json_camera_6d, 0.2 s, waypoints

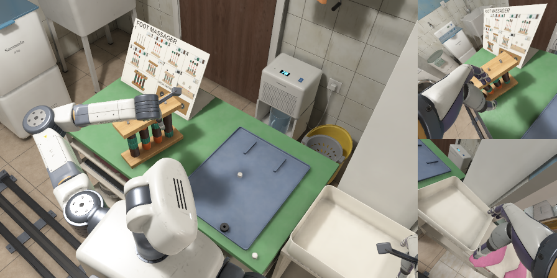R 482 312 938, 0 65 76, 48 -67 57, 96, tips 15 -12 123, 21 106 124, 4 106 125, -13 107 122, -28 104 102. L -177 -65 1302, 21 53 82, 50 66 -55, 49, tips 15 -13 125, 24 -77 125, 6 -78 126, -10 -41 66, -21 -40 59. Base. Camera 1186, 0 -65 -76
{"right": {"position": [0.482, 0.312, 0.938], "rotation": [-0.879, -0.364, 0.306, 0.476, -0.669, 0.571], "gripper": 0.096, "thumb": [0.015, -0.012, 0.123], "index": [0.021, 0.106, 0.124], "middle": [0.004, 0.106, 0.125], "ring": [-0.013, 0.107, 0.122], "little": [-0.028, 0.104, 0.102]}, "left": {"position": [-0.177, -0.065, 1.302], "rotation": [0.838, -0.529, 0.130, 0.504, 0.663, -0.553], "gripper": 0.049, "thumb": [0.015, -0.013, 0.125], "index": [0.024, -0.077, 0.125], "middle": [0.006, -0.078, 0.126], "ring": [-0.010, -0.041, 0.066], "little": [-0.021, -0.040, 0.059]}, "base": [0.000, 0.000, 0.000]}

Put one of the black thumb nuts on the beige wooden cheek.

{"right": {"position": [0.482, 0.311, 0.938], "rotation": [-0.880, -0.364, 0.306, 0.476, -0.669, 0.571], "gripper": 0.096, "thumb": [0.015, -0.012, 0.123], "index": [0.021, 0.106, 0.124], "middle": [0.004, 0.106, 0.125], "ring": [-0.013, 0.107, 0.122], "little": [-0.028, 0.104, 0.102]}, "left": {"position": [-0.128, 0.034, 1.307], "rotation": [0.940, -0.326, 0.104, 0.320, 0.731, -0.603], "gripper": 0.039, "thumb": [0.015, -0.022, 0.124], "index": [0.024, -0.073, 0.125], "middle": [0.006, -0.073, 0.125], "ring": [-0.010, -0.041, 0.066], "little": [-0.021, -0.040, 0.060]}, "base": [0.000, 0.000, 0.000]}
